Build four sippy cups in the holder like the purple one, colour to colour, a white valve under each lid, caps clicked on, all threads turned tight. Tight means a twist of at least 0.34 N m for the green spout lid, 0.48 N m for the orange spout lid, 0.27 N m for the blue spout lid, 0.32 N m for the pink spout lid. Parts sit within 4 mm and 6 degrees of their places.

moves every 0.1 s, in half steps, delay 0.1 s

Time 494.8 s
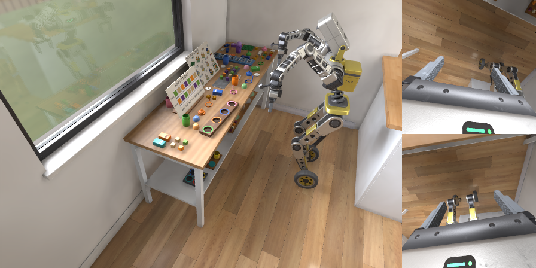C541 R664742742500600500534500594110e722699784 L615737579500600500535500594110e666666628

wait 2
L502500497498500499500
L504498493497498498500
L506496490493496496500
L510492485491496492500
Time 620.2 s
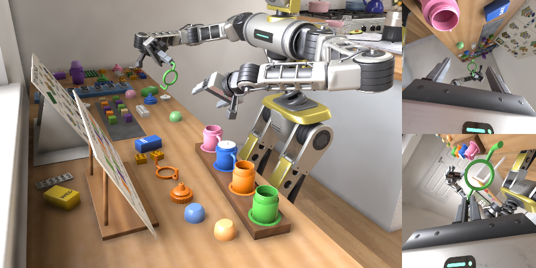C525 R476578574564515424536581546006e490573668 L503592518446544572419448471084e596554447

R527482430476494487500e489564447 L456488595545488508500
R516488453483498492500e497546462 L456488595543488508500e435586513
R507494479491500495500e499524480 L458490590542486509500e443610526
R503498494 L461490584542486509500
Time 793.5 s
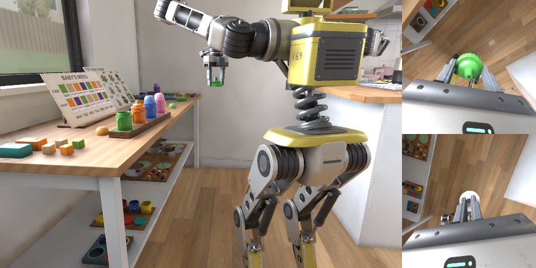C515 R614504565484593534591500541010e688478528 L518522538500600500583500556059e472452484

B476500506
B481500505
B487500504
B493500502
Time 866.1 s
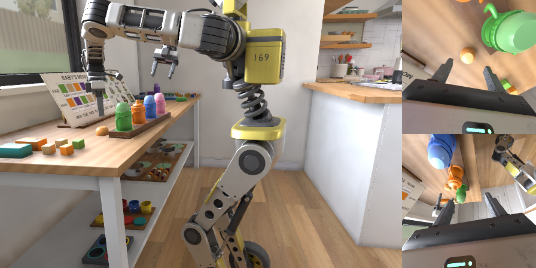C515 R456511535480581445598513484071e529475600 L402547490501600500542500409072e434470430

hold
L500500500500500500500
hold
hold
L500518500
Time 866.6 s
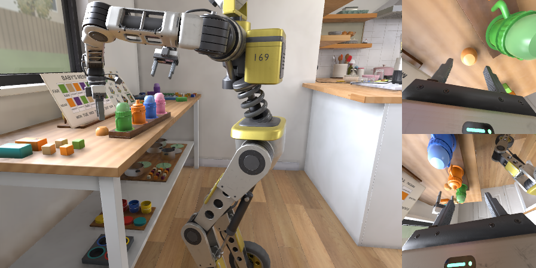C515 R456511535480581445598513484071e529475600 L401550490500600500547500412072e434472430

L500538500
L499552498
L500556500e500526510
L500546500
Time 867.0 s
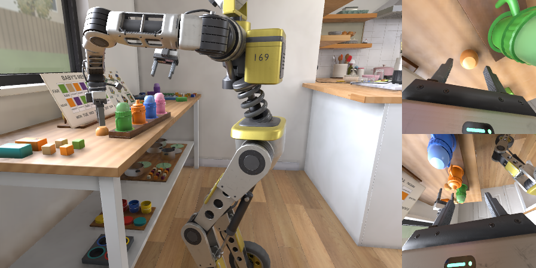C515 R456511535480581445598513484071e529475600 L401557490500600500547500412072e434476431

L500532500
L500518500
L500504500
hold
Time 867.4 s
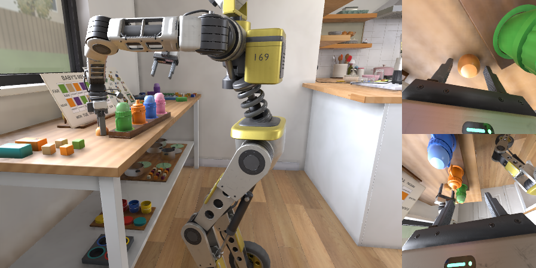C515 R455511534480581445598513485071e529474600 L401565490500600500547500412072e434480433

hold
hold
L500500500500500500473
hold
hold
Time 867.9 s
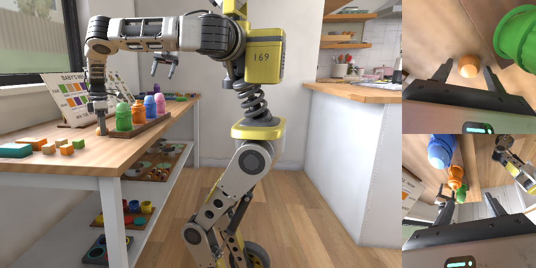C515 R456511534480581445598513485071e529474600 L401565490500600500547500411070e434480433

hold
hold
hold
L500478500
L500452500
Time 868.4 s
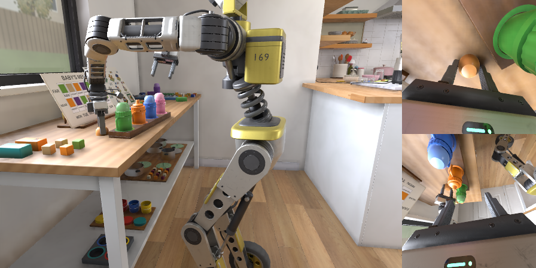C515 R456511535480581445598513484071e529474600 L401565490500600500547500411048e434480433

L501426502500498500500e501456489
L506412505500496500500e504446492
L522412518500486500500
L537422532499472498500
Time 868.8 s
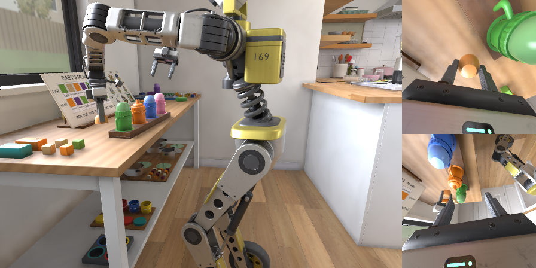C515 R456511534480581445598513485071e529474600 L402550490500600500548501412048e434471430

L552436548499462498500
L564450557500456500500e514456535
L569462560500450500500
L570470562500448500500
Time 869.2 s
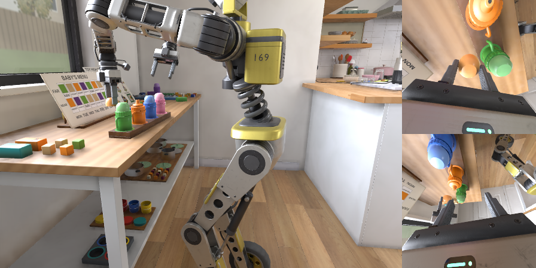C515 R455511535480581445598513485071e529474600 L415534502500600500573500431048e438459437

L570478562500450500500
L567482557500452500500e521478550
L553488545500462500500e519482541
L533494530502474499500e512490529
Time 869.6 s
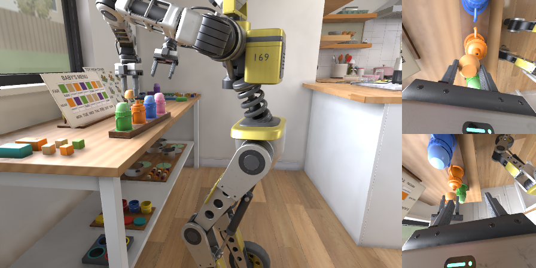C515 R456511535480581445598513485071e529475600 L430529515499600500593501462048e442455447

L517498515502486499500
hold
hold
hold
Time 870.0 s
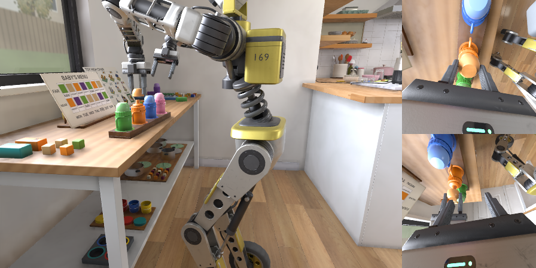C515 R456511534480581445598513485071e529474600 L433529517500600500596500471048e443454449

hold
L498516494
L497530490
L498536491
L499534496
